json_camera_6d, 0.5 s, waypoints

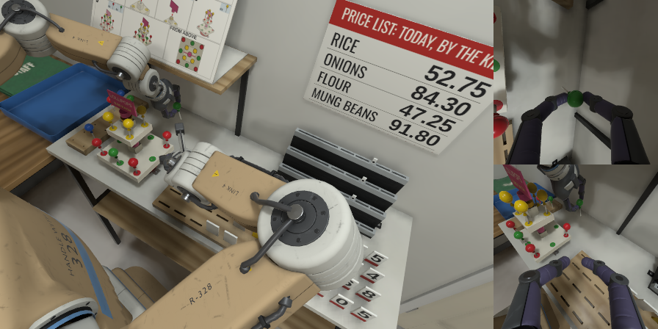R -165 -25 701, -27 -19 94, 96 -13 25, 17, tips 0 -17 146, 0 17 146. L -236 -197 906, 10 5 99, 32 -95 2, 19, tips 0 18 146, 0 -18 146. Base. Camera 1617, 12 -62 -77
{"right": {"position": [-0.165, -0.025, 0.701], "rotation": [-0.076, -0.972, -0.222, 0.958, -0.133, 0.253], "gripper": 0.017, "thumb": [0.000, -0.017, 0.146], "index": [0.000, 0.017, 0.146]}, "left": {"position": [-0.236, -0.197, 0.906], "rotation": [-0.941, -0.318, 0.114, 0.322, -0.947, 0.015], "gripper": 0.019, "thumb": [0.000, 0.018, 0.146], "index": [0.000, -0.018, 0.146]}, "base": [0.000, 0.000, 0.000]}

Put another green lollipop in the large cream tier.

{"right": {"position": [-0.165, -0.026, 0.701], "rotation": [-0.077, -0.972, -0.221, 0.958, -0.133, 0.252], "gripper": 0.017, "thumb": [0.000, -0.017, 0.145], "index": [0.000, 0.016, 0.146]}, "left": {"position": [-0.228, -0.153, 0.816], "rotation": [-0.920, -0.329, 0.213, 0.368, -0.912, 0.180], "gripper": 0.005, "thumb": [0.000, 0.009, 0.143], "index": [0.000, -0.006, 0.141]}, "base": [0.000, 0.000, 0.000]}
